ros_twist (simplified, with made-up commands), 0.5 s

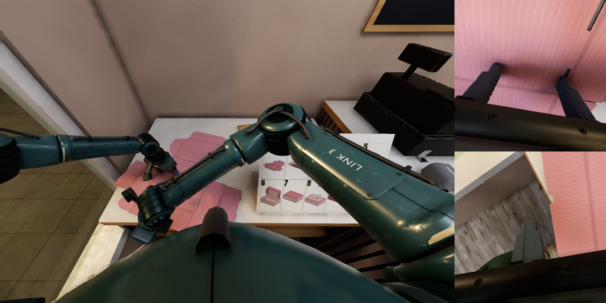R 264 212 80, 7 38 -92, 94 -34 -7, 0. L 515 229 16, 12 -5 -99, 40 92 0, 80. Base. Head -4 47. Camera 106 -6 576, 69 -4 -73, -6 -100 0

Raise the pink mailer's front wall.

right_twist: {linear: {x: 0.026, y: -0.011, z: -0.092}, angular: {x: 0.00, y: 0.00, z: 0.00}}
right_gripper: {position: 0.000}
left_twist: {linear: {x: 0.000, y: 0.000, z: 0.000}, angular: {x: 0.00, y: 0.00, z: 0.00}}
left_gripper: {position: 0.080}
cmd_vel: {linear: {x: 0.000, y: 0.000}, angular: {z: 0.000}}
head: {pan: 0.00, tilt: 0.00}
